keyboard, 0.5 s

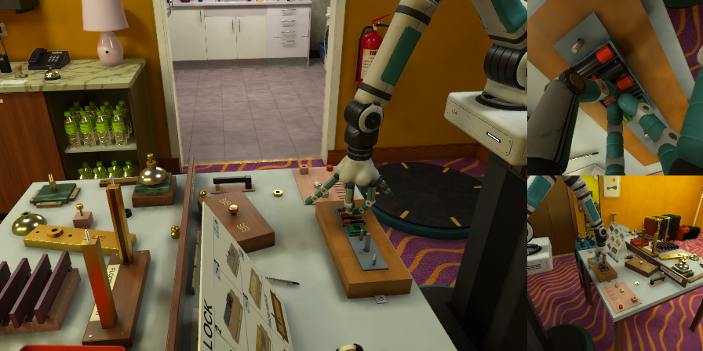R 225 580 916, 0 100 0, 14 0 -99, 9, tips 0 -14 143, 110 -36 131, 7 9 144, -8 10 144, -109 -35 133. Base. Camera 662, 0 47 88, 100 1 0

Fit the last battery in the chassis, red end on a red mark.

> a2 r2 w2 thumb 0 -10 9 index 6 -2 -4 middle 5 8 8 ring -6 6 8 little -3 -1 -3
